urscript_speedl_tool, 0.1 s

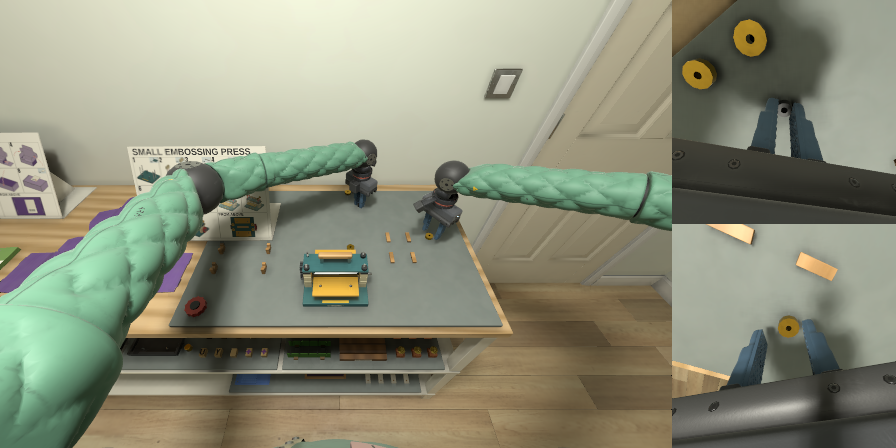R 309 611 576, 0 100 0, -57 0 82, 39. L 86 638 747, 0 100 0, 70 0 -71, 14. Base. Camera 665, 0 71 71, 100 0 0

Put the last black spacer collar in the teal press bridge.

speedl(in_tool([0.000, 0.000, 0.000, 0.00, 0.00, 0.00]), a=5) # right
rq_move(164) # right
speedl(in_tool([-0.007, 0.006, -0.046, 0.00, 0.00, 0.00]), a=5) # left
rq_move(255) # left
set_base([0.000, 0.000, 0.00])
